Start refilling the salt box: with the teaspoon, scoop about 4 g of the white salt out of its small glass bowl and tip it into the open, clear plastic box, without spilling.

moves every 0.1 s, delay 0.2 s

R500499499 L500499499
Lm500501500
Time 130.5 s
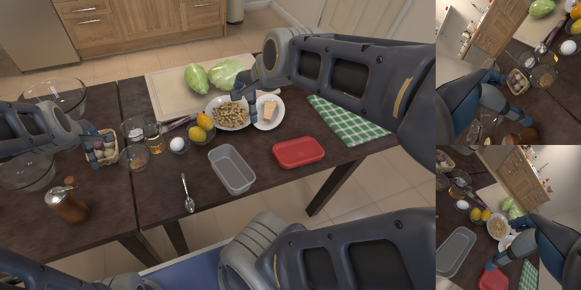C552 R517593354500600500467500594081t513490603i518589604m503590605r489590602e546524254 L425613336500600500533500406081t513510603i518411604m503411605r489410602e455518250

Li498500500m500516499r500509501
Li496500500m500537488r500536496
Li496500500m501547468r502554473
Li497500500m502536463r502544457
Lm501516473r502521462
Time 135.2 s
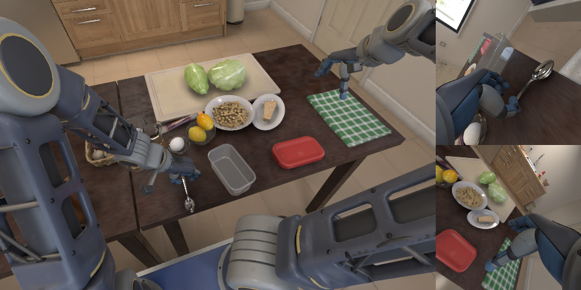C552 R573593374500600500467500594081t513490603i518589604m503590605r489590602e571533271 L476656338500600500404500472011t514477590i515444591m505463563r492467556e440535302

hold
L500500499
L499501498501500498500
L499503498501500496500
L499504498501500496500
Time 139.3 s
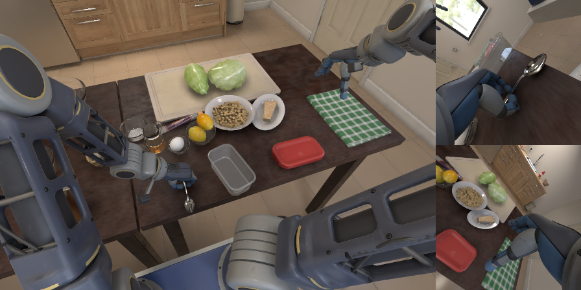C552 R573593374500600500467500594081t513490603i518589604m503590605r489590602e571533271 L476662338513599503405513473002t514474589i516455592m505464562r492467556e430543308

Lt504478487i505518483r500500497
L500499499t504478486i505518484m500500497
L500498499t503478487i504519485m500500497r500500497
L500497500t503482490i504517488
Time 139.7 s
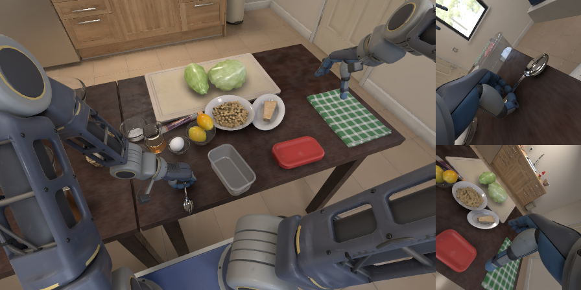C552 R573592374500600500467500594081t513490603i518589604m503590605r489590602e571533271 L476662337513599503405513473000t515470587i516458589m505463559r492467553e430543308

L500495500t502485493m500500497r500500498
L500493499t502486493i503515489r500500498
L500491499t502488495i503513491r500499498
L500490499i502509493
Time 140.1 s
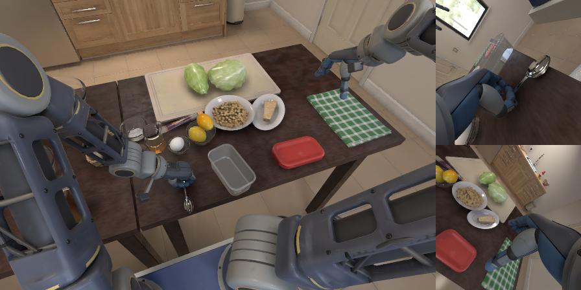C552 R573593374500600500467500594081t513490603i518589604m503590605r489590602e571533271 L476660338513599503405513473000t515467588i517460590m505463556r492466551e431541307

L500488499t502489495i502508494
L500487499i502509493m500500501r500499500
Lt502487493i502510491
L500497499t502486492i503512490
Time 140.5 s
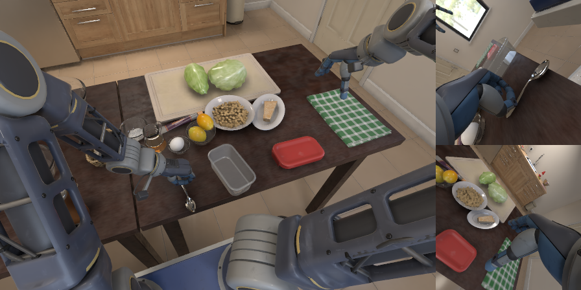C552 R573592374500600500467500594081t513490603i518589604m503590605r489590602e571533271 L476655338513599503405513473000t514466589i516460591m505463556r492465549e433538303

Lm500499500
Lt502486491i503512489
L500500499500499501500t502490493i502508492r500500501
L499502498499497503500t501501499i501497498m500501503r500501503
L498502498499496504500t500511502i499486501m500501504r500501505
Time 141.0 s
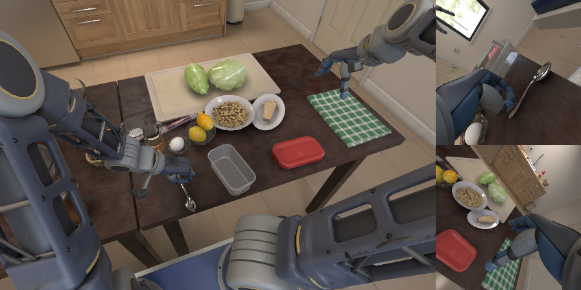C552 R573593374500600500467500594081t513490603i518589604m503590605r489590602e571533271 L476655338513599503405513472000t514466589i516459591m505463556r492465550e434537302

L498502498499496504500t500515503i498483502m500500505
L498502498499496504500t500512502i498487502m500500504r500501503
L498503498499496504500
L498503499499496504500t500501499
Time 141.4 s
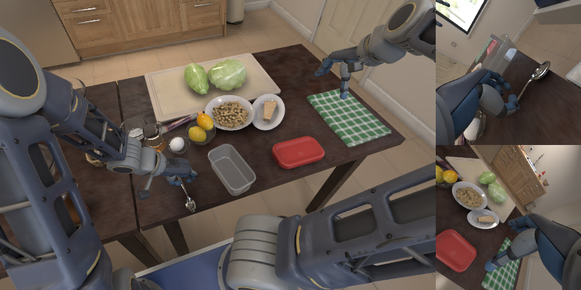C552 R573593374500600500467500594081t513490603i518589604m503590605r489590602e571533271 L475656337507600502406507466012t514478591i515443592m505463561r492466554e435536302

L499503499499496503500i500501499
L499503499500497502500t500499500
L500505499500498501500
L500506499t500499500
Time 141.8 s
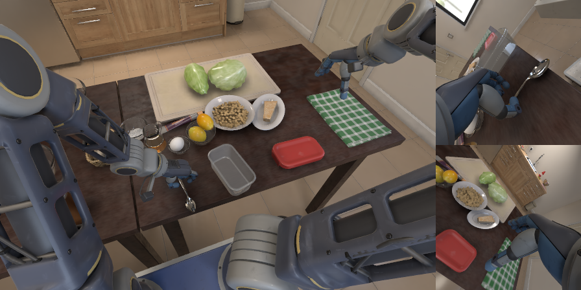C552 R573593374500600500467500594081t513490603i518589604m503590605r489590602e571533271 L474658337502600501408502461013t514479590i515443591m505464562r492467555e436536302

L500506499
L500504499
L500503499
L500502499
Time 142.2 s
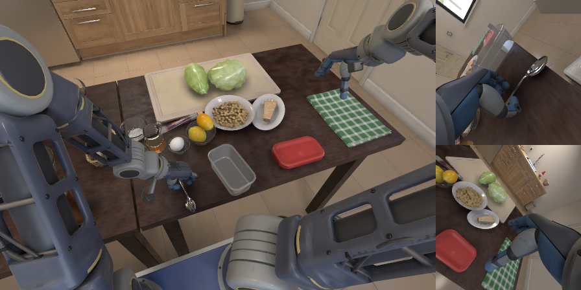C552 R573593374500600500467500594081t513490603i518589604m503590605r489590602e571533271 L474660337502600500408502460012t514478590i515443591m505464562r492467555e435538304

hold
hold
hold
L500500499501501500500t500496500i500505500
hold
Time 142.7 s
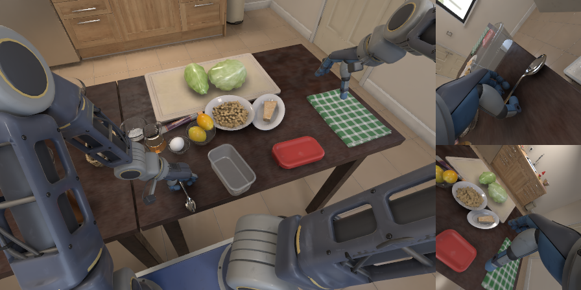C552 R573593374500600500467500594081t513490603i518589604m503590605r489590602e571533271 L474661337502600500408502460012t514478590i515443591m505464562r492467555e435539305

L500500499
Lt500498500i500505500
Lt500498500
Lt500498500i501505500
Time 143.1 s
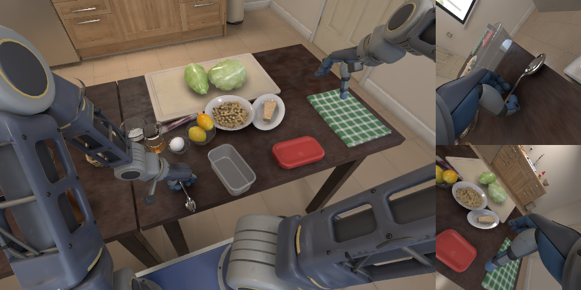C552 R573593374500600500467500594081t513490603i518589604m503590605r489590602e571533271 L474662337502600501408502461005t515474590i515448591m505464562r492467555e434539305

Lt500498500i501505500
Lt500497500i501505500
Lt500497500i500505500
Lt500497498i500504498
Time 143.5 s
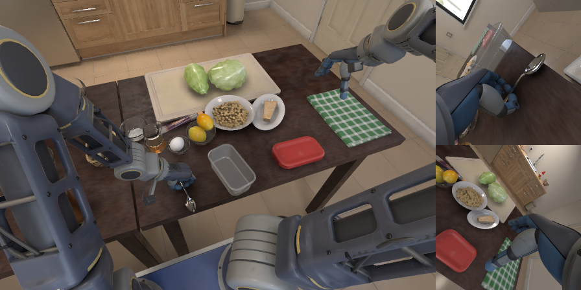C552 R573593374500600500467500594081t513490603i518589604m503590605r489590602e571533271 L474662337502600501408502461000t515472591i516454592m505464562r492467555e434539305

Lt502487492i503512491m500500498r500499498
Lt503479486i505518484m500500497r500500497
Lt503478484i505519483
Lt503480488i505519484m500500497r500500498
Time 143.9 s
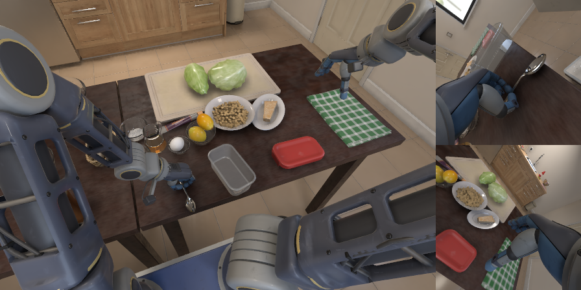C552 R573593374500600500467500594081t513490603i518589604m503590605r489590602e571533271 L474661337502600501408502461000t515469588i516456591m506464561r492466553e435539305

Lt502483491i504518487r500500498
Lt502486493i504515489m500500497r500500498
Lt502489495i503513491r500500498
Lt501492496i502510493m500500498r500499499
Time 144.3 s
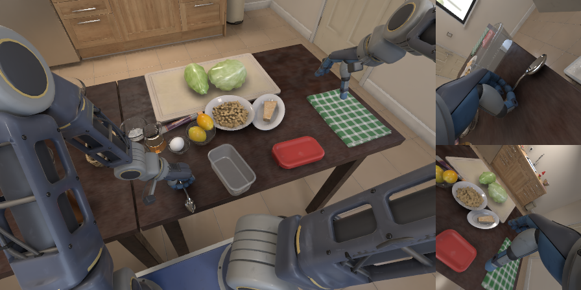C552 R573593374500600500467500594081t513490603i518589604m503590605r489590602e571533271 L474661337502600501408502461000t515468589i516456591m506464558r492466551e435539305

L499501499500500501500t501495498i502508495m500499499
L499502499t500498500i501505497
Lt500499500i501503498m500500501r500500501
hold
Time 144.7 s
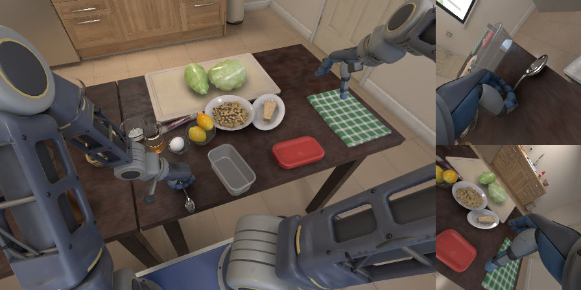C552 R573593374500600500467500594081t513490603i518589604m503590605r489590602e571533271 L474661337501600501408501461000t515469589i516456591m506463556r492466550e435539305

Lm500500502
Lt500497500
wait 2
L500500500500499500500m500500499
L501499500
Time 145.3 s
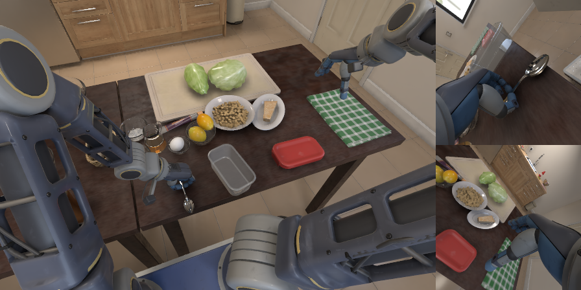C552 R573593374500600500467500594081t513490603i518589604m503590605r489590602e571533271 L474662337501600501408501461000t515470589i517456590m506463558r492466551e435539305

L501497499500500499500r499499499
L500494499
L500492499500500500500m500500499
L500490499t500497499i500504499
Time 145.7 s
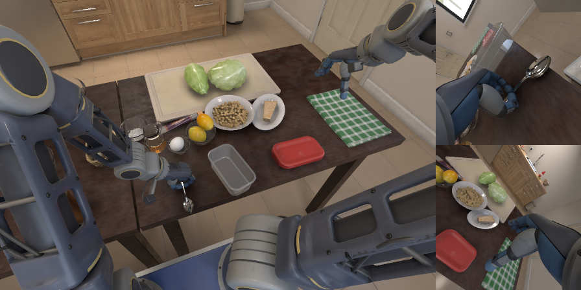C552 R573593374500600500467500594081t513490603i518589604m503590605r489590602e571533271 L474660337502600501408502460000t515470590i516456591m506463557r491465550e435538304

L500489499
L500487499t501496499
L500487499
L500488499
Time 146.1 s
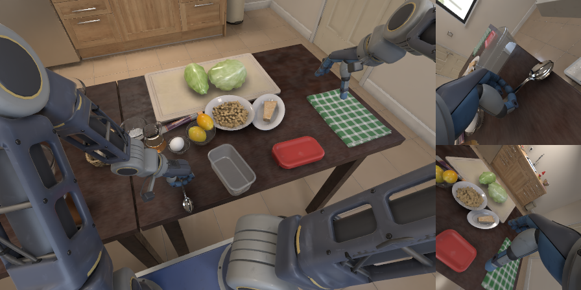C552 R573593374500600500467500594081t513490603i518589604m503590605r489590602e571533271 L474656337502600500408502460000t514470591i516457592m506463556r491465550e437535300

L500491499
L500494499
hold
hold
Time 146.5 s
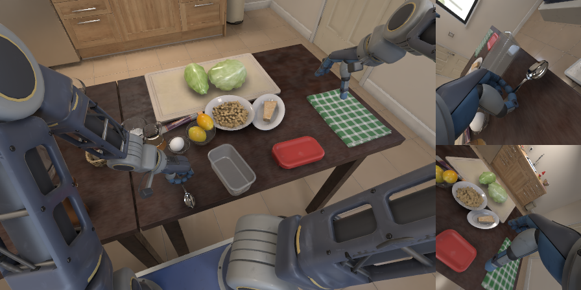C552 R573593374500600500467500594081t513490603i518589604m503590605r489590602e571533271 L474652337502600500408502460000t515470591i516457592m506463556r491465550e439532297

hold
L498505506
L496511511
L496512510
L498510506
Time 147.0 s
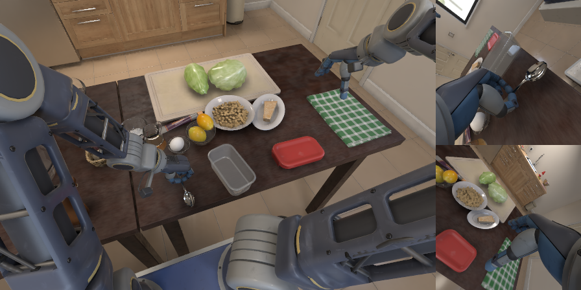C552 R573593374500600500467500594081t513490603i518589604m503590605r489590602e571533271 L474654339502600500408502460000t515470591i516457592m506463556r491465550e437535300

L499509503
L500509500
L500508500
L500507500t500497498i500502499
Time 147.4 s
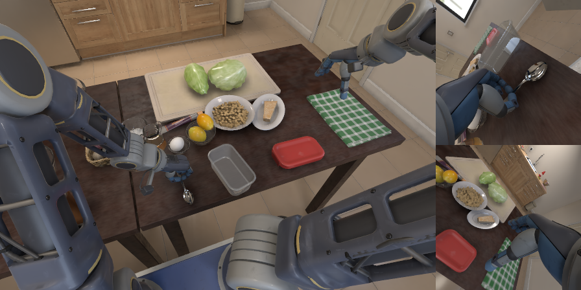C552 R573593374500600500467500594081t513490603i518589604m503590605r489590602e571533271 L473659342502600500408502460000t515470591i516457592m506463556r491465550e435538304

Lt500499499i500501499
L499501499t500501500i500499500
Lt500503501i500497501
L500501499t500505501i499495501
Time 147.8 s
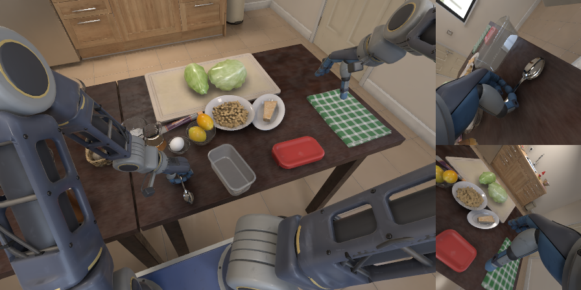C552 R573593374500600500467500594081t513490603i518589604m503590605r489590602e571533271 L473661342502600500408502460000t515470590i516457591m506463556r491465550e434540306

Lt499509500i498488500m500501502r500501503
Lm500500504r500501504
Lt499501500i499494500m500500505
Lt500498500i500499500r501501503
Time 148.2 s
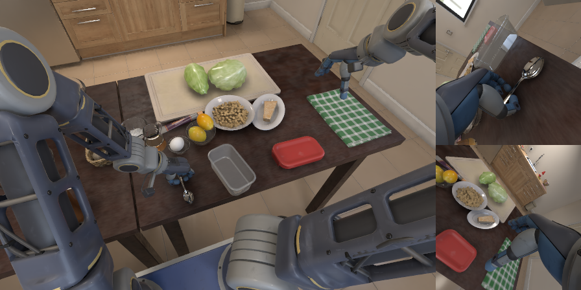C552 R573593374500600500467500594081t513490603i518589604m503590605r489590602e571533271 L473661342502600500408502460011t514478591i515446592m506464558r491466552e434540306

Lm500500503
hold
Lr500500501
hold
L499499499501500499500
L499500500502499497500
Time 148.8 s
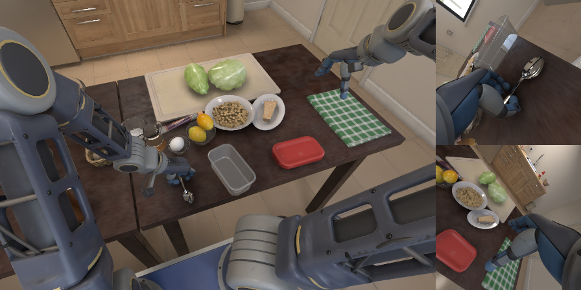C552 R573593374500600500467500594081t513490603i518589604m503590605r489590602e571533271 L473661342502600500408502460009t514476591i515445592m506463562r492467555e434540306

L498501501502498494500
L497501501503497493500
L497500501504497494500
L499500500502498496500
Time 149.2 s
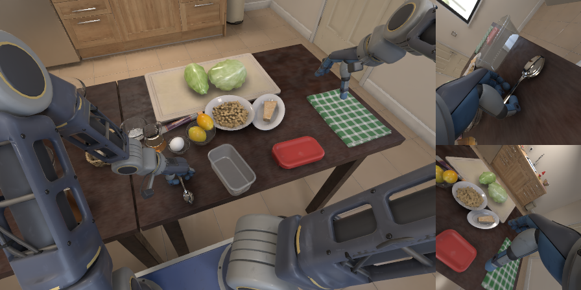C552 R573593374500600500467500594081t513490603i518589604m503590605r489590602e571533271 L472662342508600503409508459009t514476591i515445592m506463562r492466556e430542307

hold
hold
Lt500497501i501505500
hold
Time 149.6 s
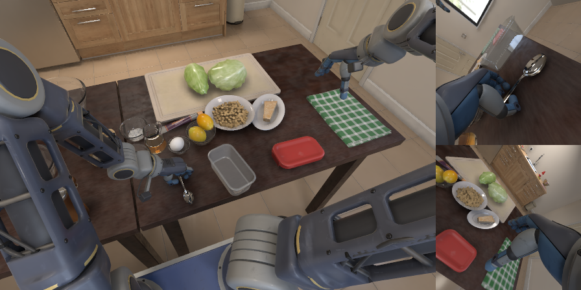C552 R573593374500600500467500594081t513490603i518589604m503590605r489590602e571533271 L472662343512599506411513456009t515475590i515445592m506463562r492466556e428543307

Lt500497500i501505500
Lt500498500i500504500
Lt500498500
hold
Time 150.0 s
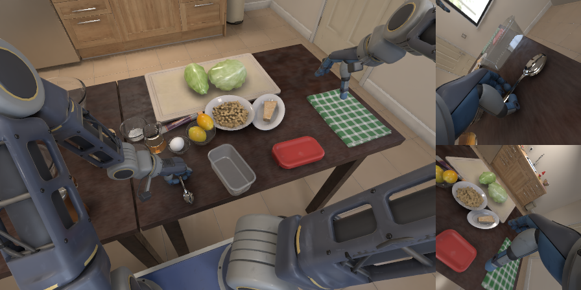C552 R573593374500600500467500594081t513490603i518589604m503590605r489590602e571533271 L472662343512599506411513456003t515472590i516451592m506463562r492466556e428543307

Lt500501500i500502499
Lt500498499i501504498m500500498r500500498
Lt500497499i501505498m500500497
Li501505498r500500497
Lt500496499m500500497
